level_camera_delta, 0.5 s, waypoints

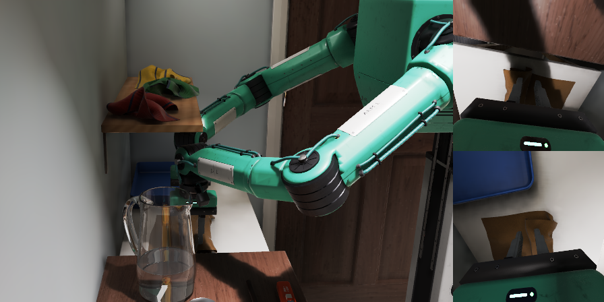R -90 575 1310, 0 100 0, 100 0 10, 26. L -70 574 1115, -1 100 0, -99 -1 -11, 26. Base. Camera 618, 1 30 96, 100 -2 0

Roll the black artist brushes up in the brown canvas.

R504508500 L504510500 B500500500
